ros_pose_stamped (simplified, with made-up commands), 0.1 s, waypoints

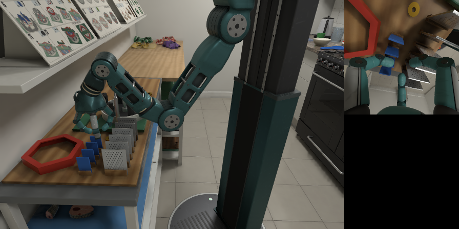R 499 -82 114, -4 5 -100, -83 55 6, 37, tips 0 -27 136, 23 13 136, -23 13 136. Base. Camera 525 600 527, -35 -81 -47, -92 40 0
pose: {position: {x: 0.4987, y: -0.0816, z: 0.1145}, orientation: {x: 0.472, y: -0.881, z: -0.031, w: 0.006}}
gripper: {position: 0.0373}
thumb: {thumb_x: 0.0000, thumb_y: -0.0275, thumb_z: 0.1363}
index: {index_x: 0.0231, index_y: 0.0133, index_z: 0.1362}
middle: {middle_x: -0.0232, middle_y: 0.0134, middle_z: 0.1364}
base: {forward: 0.0000, left: 0.0000, turn_left: 0.000}

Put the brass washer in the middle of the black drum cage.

pose: {position: {x: 0.4961, y: -0.1094, z: 0.1072}, orientation: {x: 0.450, y: -0.893, z: -0.029, w: 0.005}}
gripper: {position: 0.0388}
thumb: {thumb_x: 0.0000, thumb_y: -0.0289, thumb_z: 0.1367}
index: {index_x: 0.0235, index_y: 0.0132, index_z: 0.1364}
middle: {middle_x: -0.0233, middle_y: 0.0136, middle_z: 0.1366}
